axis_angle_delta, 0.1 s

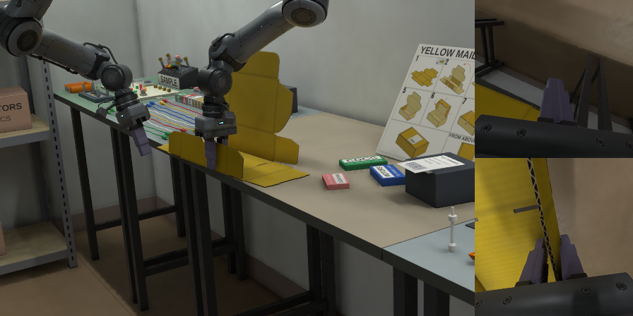R 223 102 836, -5 2 -100, -97 23 6, 22. L 178 328 850, 7 -33 -94, 22 93 -30, 0. Base. Camera -969 -1135 1327, 69 67 -27, 68 -73 -7

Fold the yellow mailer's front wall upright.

right position: 0.2 -0.2 -0.3; rotation: -0.22 0.59 -0.78 0.6; gripper: 1.9
left position: 0.0 0.0 0.0; gripper: 0.0
